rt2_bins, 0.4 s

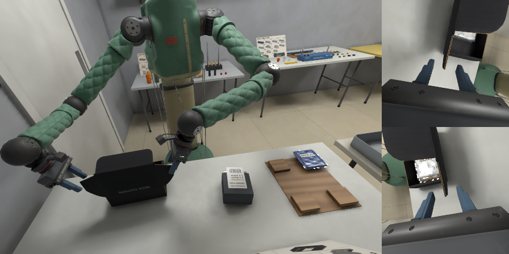R 738 -570 199, 2 44 -90, 99 -12 -3, 50. L 778 -225 199, -7 -43 -90, -99 12 3, 50. Base. Camera 1259 -243 709, -79 19 -58, 28 96 -8

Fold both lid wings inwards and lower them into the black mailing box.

0 128 130 125 129 128 129 139 127 127 124 128 128 128 140 128 128 128
